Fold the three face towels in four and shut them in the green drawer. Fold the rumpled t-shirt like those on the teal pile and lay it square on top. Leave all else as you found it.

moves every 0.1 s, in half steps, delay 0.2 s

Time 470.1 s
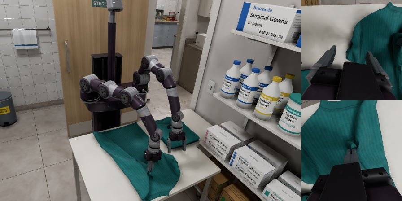C528 R529737472495597478409487461003e487635513 L571726505511594468405500468094e538618558

R472468485503496494500
R474468485503496494500
R475470483505496497500
R473476483505496497500
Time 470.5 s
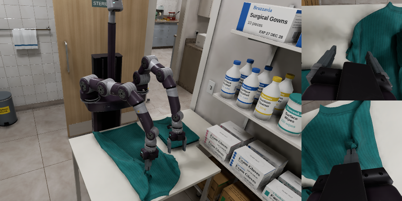C528 R524731469500598479409492458003e483626510 L571726505511594468405500468094e538618558

R471484482503496494500
R469492482503496494500
R465496479505496497500
R462498475505496497500
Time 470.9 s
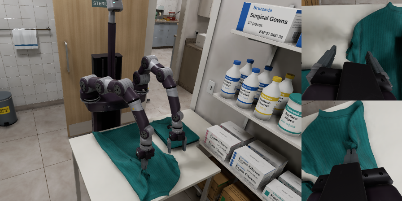C528 R519727465504598482411496455003e478621506 L571726505511594468405500468094e538618558

R458502474505494495500
R456502473505494495500
R458502474503494496500
R461504478505494497500
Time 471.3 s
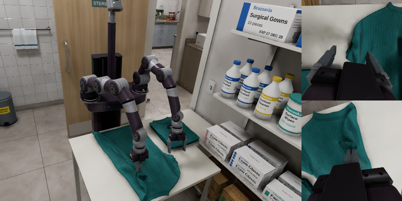C528 R512727460508599486412500452003e473620502 L571726505511594468405500468094e538618558

R469504482505496495500
R476506485503496494500
R485508493503494496500
R494512499502494498500
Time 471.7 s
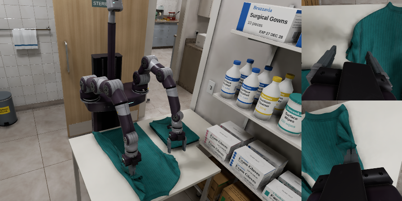C528 R504729455511599490414505448003e468620497 L571726505511594468405500468094e538618558

R502518502
R503524505500496500500
R505526505
R507524507498496500500
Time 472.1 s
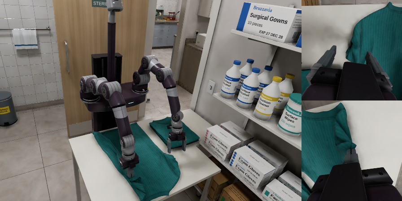C528 R502733454513599492417506445003e467624495 L571726505511594468405500468094e538618558

R509522508
R510518510500500502500
R514518513499500504500
R516516511
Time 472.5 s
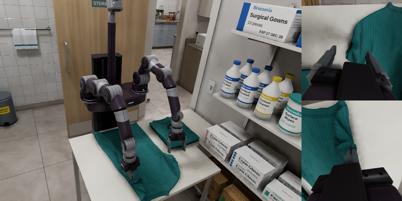C528 R504737455513599491418506443003e468627495 L571726505511594468405500468094e538618558

R512514510498500502500
R507508505
R501502504
hold
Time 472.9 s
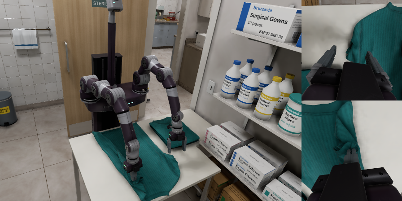C528 R508742457511599490418503443003e472632496 L571726505511594468405500468094e538618558

hold
hold
hold
R494490499
R487482493
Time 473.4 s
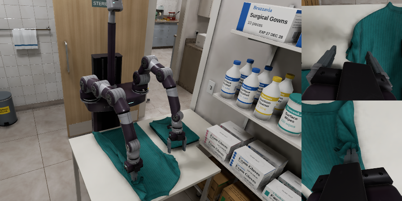C528 R508742457511599490418503443003e472632497 L571726505511594468405500468094e538618558

R481470490500502502500
R479462490
R479462490500502502500
R478464488498502502500
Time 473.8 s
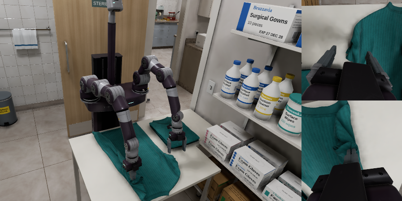C528 R505736455510599490417502444003e470627496 L571726505511594468405500468094e538618558

R476470487497502504500
R474476487
R472488487499502504500
R468494484497504506500
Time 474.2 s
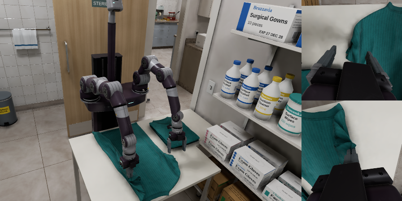C528 R500730452508599488416500445003e467621496 L571726505511594468405500468094e538618558

R465498481497504506500
R461498478497502506500
R461498478495502505500
R461498478495502507500
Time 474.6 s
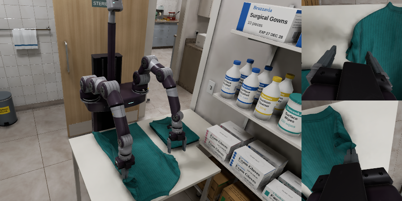C528 R494730449504599487415497447003e464621494 L571726505511594468405500468094e538618558

R463498481497502507500
R465498483497502507500
R470500484495502505500
R474504487495500505500
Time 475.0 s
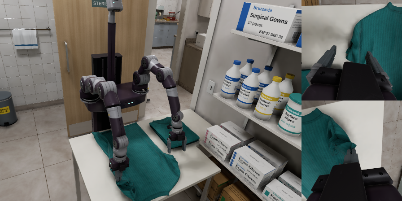C528 R485730443499599484415491449003e460621492 L571726505511594468405500468094e538618558

R478508490497500506500
R479512490497500506500
R479514490497500506500
R479514490497500506500
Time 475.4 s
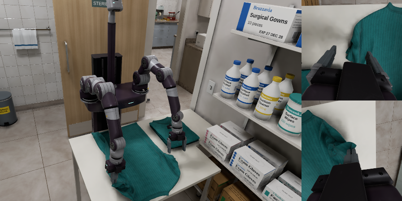C528 R480732440495598481415486449003e459622490 L571726505511594468405500468094e538618558

R485510493497500504500
R489506496
R494502499498500502500
hold
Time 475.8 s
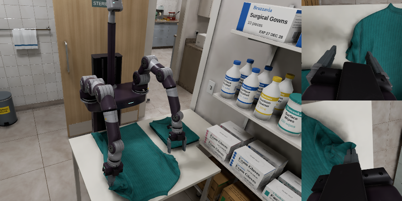C528 R477734438493598480415484449003e459625489 L571726505511594468405500468094e538618558

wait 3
R498498502
hold
R496498501
R491496496
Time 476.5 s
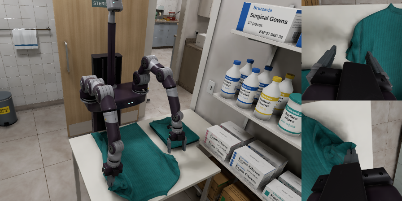C528 R476735438492598479415483450003e458625489 L571726505511594468405500468094e538618558

R483496493500500502500
R476498489497500504500
R468498486497500506500
R466498484
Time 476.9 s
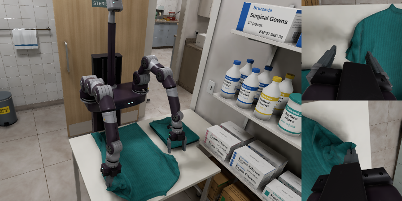C528 R474735437492597479416482450003e457625488 L571726505511594468405500468094e538618558

R466498484497500504500
R466498484495500505500
R468496484
R472496487497500504500
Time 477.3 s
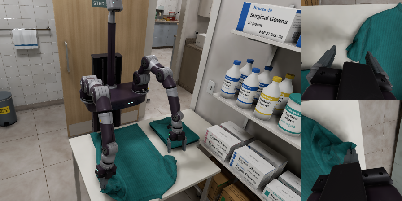C528 R467735433489597477416479450003e454625487 L571726505511594468405500468094e538618558

R474498489497500506500
R476500489
R478500490497500504500
R478502490
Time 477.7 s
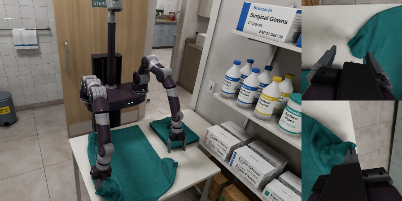C528 R461735430486596476417475450003e451626485 L571726505511594468405500468094e538618558

R479504492497500504500
R481504492
R481504492497500504500
R481506492
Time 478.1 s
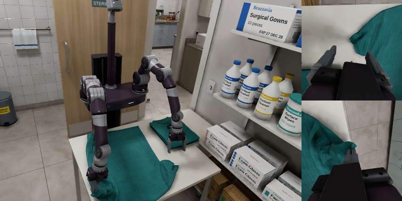C528 R456736427484595474417473451003e449627484 L571726505511594468405500468094e538618558

R481506492497500504500
R481504492
R483504495
R487504495500500502500
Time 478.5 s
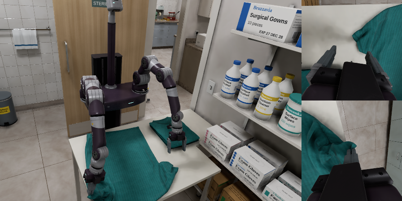C528 R452737425482595473418470451003e447629483 L571726505511594468405500468094e538618558

R491502496497500504500
R494498499
hold
hold
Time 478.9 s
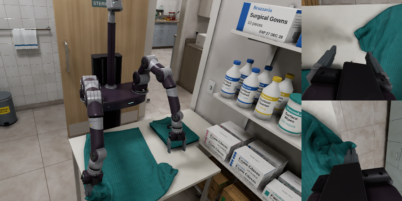C528 R450738424481594472418469451003e446630482 L571726505511594468405500468094e538618558

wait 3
R500498502
hold
hold
R500498502 L499506496500494500460
L498512489502488500460
L497520483504482503461
L498526479504478503500
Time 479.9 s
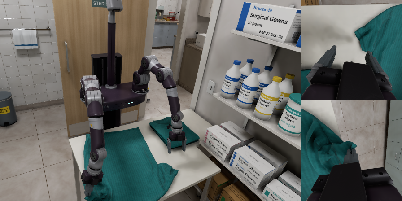C528 R450738424481594472418469451003e446630482 L571727504512594468406500465063e538618556

L498528479504476503500
L496528479506474503500
L496526479506474503500
L496526479504474501500
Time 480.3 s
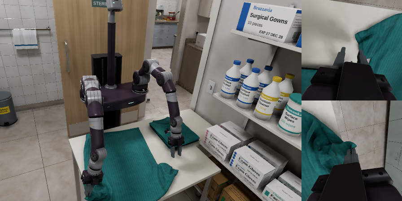C528 R450738424481594472418469451003e446630482 L570732500514595473412499452040e539622550

L496526479504474501500
L498526479504476503500
L497520483502480502500
L498514489502486502500
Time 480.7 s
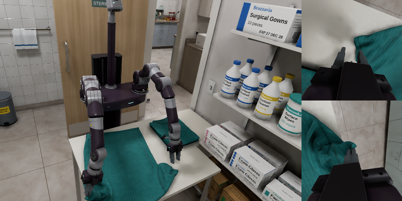C528 R450738424481594472418469451003e446630482 L570739494517597481424500435040e537631543

L499504496
hold
hold
hold
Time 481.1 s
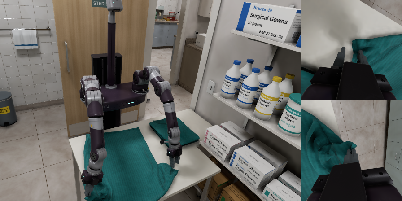C528 R450738424481594472418469451003e446630482 L569742491517597484430500428040e537634542

L500502502
L500506502
L500508502
R500498502 L500508502
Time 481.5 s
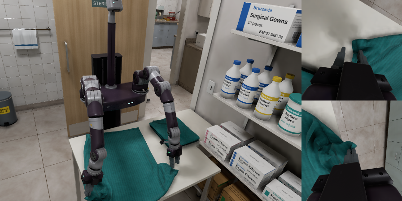C528 R450738424481594472418469451003e446630482 L569743491517597483430500429040e537635542

L500510502
L498510502
L498508502
L500508502
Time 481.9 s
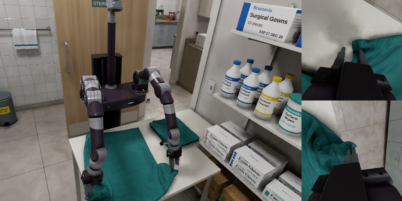C528 R450738424481594472418469451003e446630482 L569745491517597483430500429040e537637541

L500508502
L499510504
L500510502
L500510502
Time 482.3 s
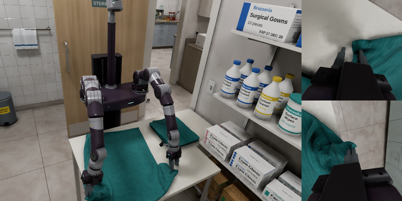C528 R450738424481594472418469451003e446630482 L569748491517597483430500429040e537639541

L500508502
L500508502
L500498502
hold
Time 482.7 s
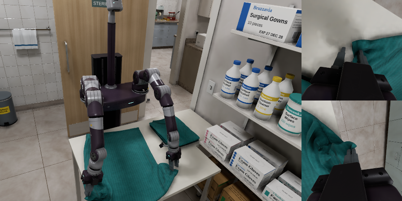C528 R450738424481594472418469451003e446630482 L569749491517597483430500429040e537641541

hold
hold
hold
hold
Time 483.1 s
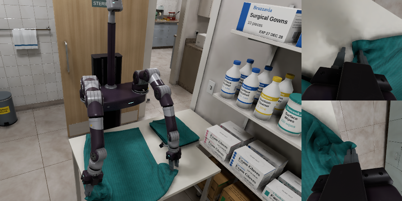C528 R450738424481594472418469451003e446630482 L569749491517597483430500429040e537640541

L500500502498500498460
hold
L499498504500500500500
L501500504
hold
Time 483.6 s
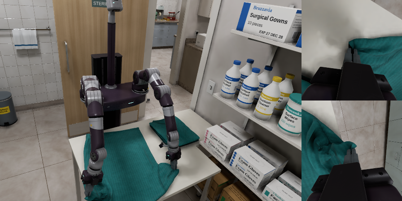C528 R450738424481594472418469451003e446630482 L569749491518597482430500429001e537640541

L500502502
hold
hold
hold
hold
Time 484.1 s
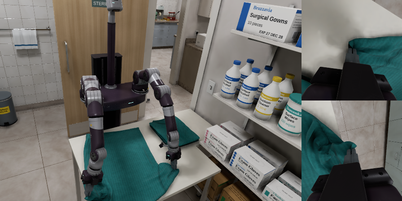C528 R450738424481594472418469451003e446630482 L569749491517597483430500429001e537640541

hold
L500502502
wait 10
L503498505
R502498502500500498500 L505494507500502500500
R503498505 L509486508500504500500
R503496505500500498500 L510480510500504500500
R503498505502500498500 L510478512500504500500
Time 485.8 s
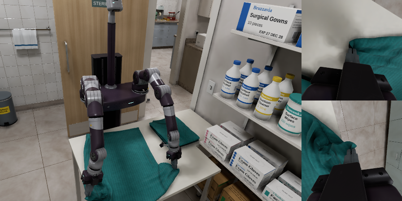C528 R450738424482594472418470451003e446630482 L570748492517597483429500430001e538639541

R503498505503500496500 L512482512500504500500
R505498505503500494500 L514488513500504502500
R507498507503500494500 L515494515500504502500
R512498510503500493500 L519494516498504502500
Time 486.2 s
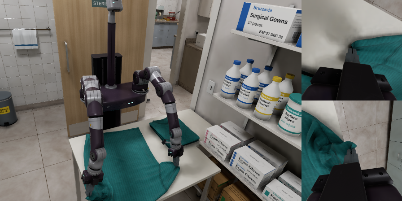C528 R451738425484595474417472451003e446630482 L573745494517597482427500431001e539636543

R518498514504500491500 L521496518497506504500
R521498516506500491500 L522496522
R527498517506500491500 L524496525498504502500
R531498518506500491500 L526496523497506504500
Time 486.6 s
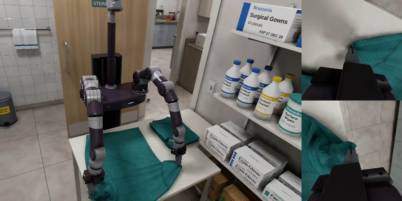C528 R455738427490597477416480450003e446629482 L578744498513597480425497434001e544635546

R533498520506500491500 L528498526497506504500
R536498523506500491500 L530498526497504504500
R536498523506500491500 L530498526497504504500
R536498523506500491500 L529498528
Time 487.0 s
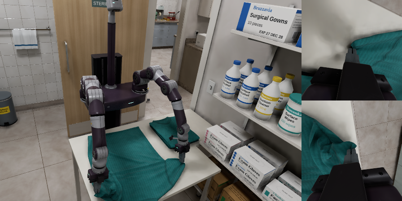C528 R462738431496598482415487449003e448628483 L584744503510597478422494437001e548634550

R536498523506500491500 L530496526498504502500
R534498523504500491500 L528496526497506504500
R533498520504500491500 L526498525
R525498517506500491500 L521498520500504502500
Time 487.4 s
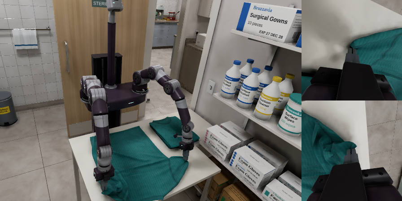C528 R471738436503599485414495449003e451627485 L590744509507597476420491440001e553635555

R516498511 L514496515
R507498505 L505496507498502500500
R500498502500500498500
R498498502 L500498502500500500500
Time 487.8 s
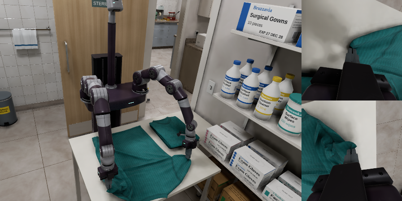C528 R475738438506599488414499449003e452627485 L594743511506597475419490442001e555636557

hold
hold
hold
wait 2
R498498502
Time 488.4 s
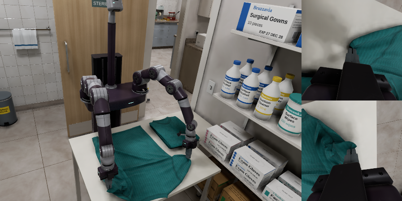C528 R475738438507599488414500449003e452627485 L594743511505597475420490442001e556636557

R494498499
R490498498
R488498498
R489498496
R489498496
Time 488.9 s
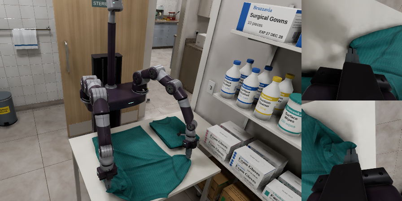C528 R473738437507599488414500449003e451627485 L594743511505597475419490442001e556636557

R489498496
R489498496
R489498496
R489498496
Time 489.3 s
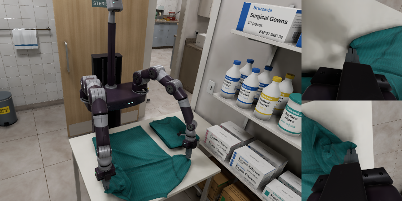C528 R471738436507599488414500449003e450628484 L594743511505597475419490442001e556636557

R489498496
R491498496
R491498496
R489498496
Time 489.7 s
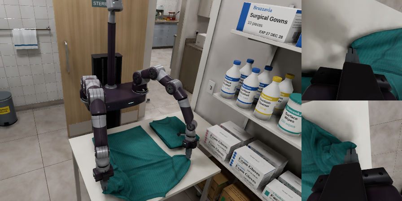C528 R469738435507599488414500449003e448628483 L594743511505597475419490442001e556636557

R486498497
R488498498
R489498496
R489498496
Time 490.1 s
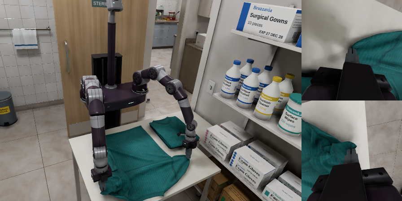C528 R467738434507599488414500449003e447628483 L594743511505597475419490442001e556636557

R489498496
R489496496
R489496496
R489498496
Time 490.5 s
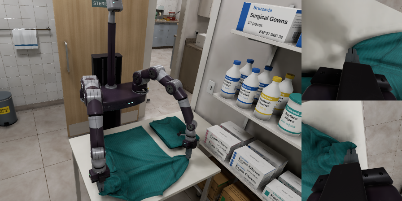C528 R465738432507599488414500449003e445628482 L594743511505597475420490442001e556636557

R489500496
R491498496
R491496496
R489498496
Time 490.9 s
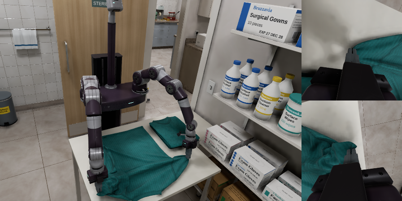C528 R463739431507599488414500449003e444629482 L594743511505597475420490442001e556636557

R487498495
R489498496
R489498496
R489498496
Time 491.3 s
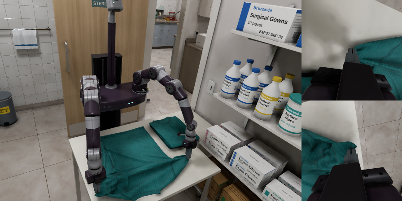C528 R461738430507599488414500449003e443629481 L594743511505597475420490442001e556636557

R488498498
R488498498
R489498496
R489498496
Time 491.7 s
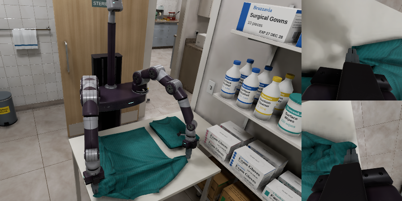C528 R458738429507599488414500449003e441629481 L594743511505597475420490442001e556636557

R489498496500500500500
R489498496
R489498496
R489498496
